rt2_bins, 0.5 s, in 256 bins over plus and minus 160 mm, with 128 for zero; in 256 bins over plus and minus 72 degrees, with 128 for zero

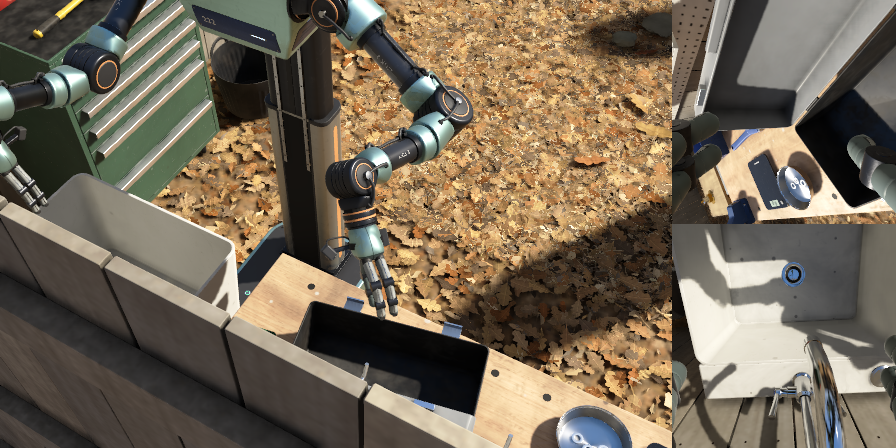R 658 -237 1205, 0 0 -100, 0 100 0, 126, tips 0 -75 146, 12 74 147, -12 74 147. L 547 596 1238, 48 52 -71, -48 -52 -71, 85, tips 0 52 146, 12 -50 147, -12 -50 147. Camera 1220 936 2376, -54 -34 -77, -50 86 -3

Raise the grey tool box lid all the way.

0 128 128 128 128 128 128 0 128 128 128 128 128 128 128 128 128 127 129 128 128 128 128 82 128 128 128 128 128 128 128 128 128
